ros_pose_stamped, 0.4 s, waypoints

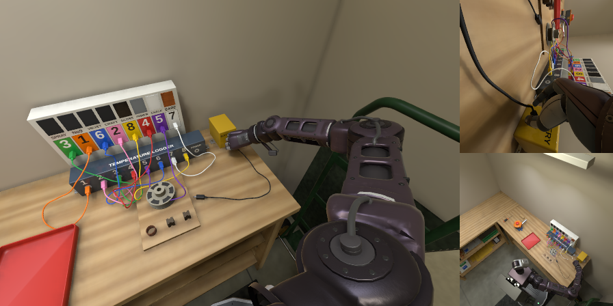R 536 -379 38, 66 -16 -73, 24 97 0, 11, tips 13 23 104, 13 56 105, 5 37 62, -8 34 55, -18 32 50. Base. Head -37 46. Camera 115 -52 551, 56 -42 -72, -60 -80 0
pose: {position: {x: 0.5360, y: -0.3792, z: 0.0384}, orientation: {x: 0.112, y: 0.923, z: -0.043, w: 0.365}}
gripper: {position: 0.0111}
thumb: {thumb_x: 0.0126, thumb_y: 0.0226, thumb_z: 0.1045}
index: {index_x: 0.0130, index_y: 0.0559, index_z: 0.1052}
middle: {middle_x: 0.0053, middle_y: 0.0366, middle_z: 0.0623}
ring: {ring_x: -0.0082, ring_y: 0.0339, ring_z: 0.0555}
little: {little_x: -0.0177, little_y: 0.0323, little_z: 0.0495}
base: {forward: 0.0000, left: 0.0000, turn_left: 0.000}
head: {pan: -0.644, tilt: 0.803}

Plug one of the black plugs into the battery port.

pose: {position: {x: 0.5357, y: -0.3798, z: 0.0410}, orientation: {x: 0.112, y: 0.923, z: -0.043, w: 0.366}}
gripper: {position: 0.0039}
thumb: {thumb_x: 0.0127, thumb_y: 0.0283, thumb_z: 0.1044}
index: {index_x: 0.0129, index_y: 0.0518, index_z: 0.1052}
middle: {middle_x: 0.0053, middle_y: 0.0364, middle_z: 0.0622}
ring: {ring_x: -0.0082, ring_y: 0.0340, ring_z: 0.0557}
little: {little_x: -0.0177, little_y: 0.0326, little_z: 0.0491}
base: {forward: 0.0002, left: -0.0001, turn_left: 0.000}
